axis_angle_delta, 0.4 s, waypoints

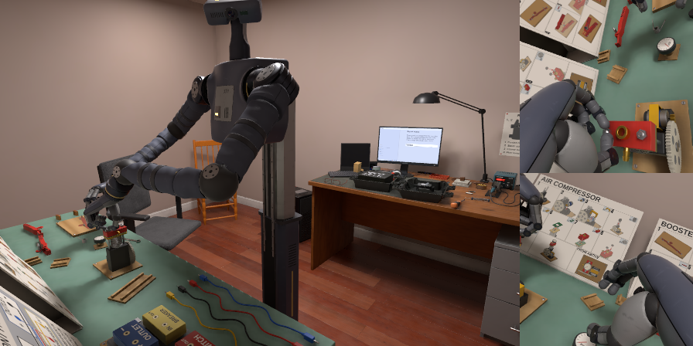R 498 -279 984, 29 51 -81, 83 29 48, 46, tips 15 16 124, 24 77 126, 7 77 126, -10 40 66, -21 39 60. L 516 -51 986, 1 1 -100, -70 71 0, 0, tips 16 -34 106, 19 -55 108, 7 -44 69, -10 -40 62, -21 -39 56. Base. Camera 637 977 1383, -54 -81 -23, -83 56 -2

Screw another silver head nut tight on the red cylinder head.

right position: 0.0 -0.1 -0.1; rotation: 0.64 0.77 -0.09 0.1; gripper: 4.6; thumb: 0.0 0.0 0.0; index: 0.0 0.0 0.0; middle: 0.0 0.1 0.0; ring: 0.0 0.0 0.0; little: 0.0 0.0 0.0
left position: -0.1 -0.3 -0.2; rotation: 0.00 0.01 -1.00 40.0; gripper: 0.0; thumb: 0.2 -0.6 -0.3; index: 0.2 0.8 -0.4; middle: 0.0 0.0 -0.5; ring: 0.0 0.0 -0.3; little: 0.0 0.0 -0.3
base: 0.0 0.0 0.0
